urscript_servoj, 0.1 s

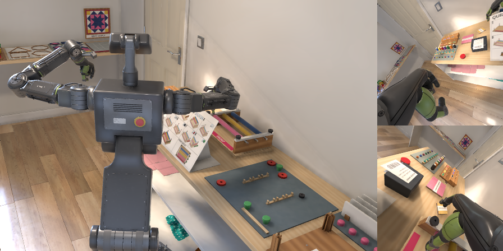R joints 73 52 -75 58 99 -53 -31, 620 -393 945, 0 0 -100, 88 48 0, 96, tips 15 -12 123, 23 104 125, 6 103 126, -10 40 66, -21 39 60. L joints 83 73 -49 126 87 -89 37, 400 268 1168, 0 -1 -100, -96 27 0, 16, tips 17 -26 107, 17 -69 108, 6 -44 74, -10 -40 66, -22 -39 60. Torso joints 460. Base. Camera -1486 -201 1857, 90 -3 -44, -1 -100 6
servoj([1.2804, 0.9157, -1.3021, 1.0100, 1.7204, -0.9327, -0.5374]) # right
rq_move(0) # right
set_thumb([0.015, -0.012, 0.123]) # right
set_index([0.023, 0.104, 0.125]) # right
set_middle([0.006, 0.103, 0.126]) # right
set_ring([-0.010, 0.040, 0.066]) # right
set_little([-0.021, 0.039, 0.060]) # right
servoj([1.4494, 1.2684, -0.8554, 2.2023, 1.5101, -1.5540, 0.6377]) # left
rq_move(214) # left
set_thumb([0.017, -0.026, 0.107]) # left
set_index([0.017, -0.069, 0.108]) # left
set_middle([0.006, -0.044, 0.074]) # left
set_ring([-0.010, -0.040, 0.066]) # left
set_little([-0.022, -0.039, 0.060]) # left
set_torso([0.460])
set_base([0.000, 0.000, 0.0000])

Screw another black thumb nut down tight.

servoj([1.2747, 0.9129, -1.3003, 1.0043, 1.7220, -0.9289, -0.5432]) # right
rq_move(46) # right
set_thumb([0.015, 0.000, 0.124]) # right
set_index([0.023, 0.093, 0.126]) # right
set_middle([0.006, 0.091, 0.126]) # right
set_ring([-0.010, 0.040, 0.065]) # right
set_little([-0.021, 0.039, 0.059]) # right
rq_move(213) # left
set_little([-0.021, -0.039, 0.059]) # left
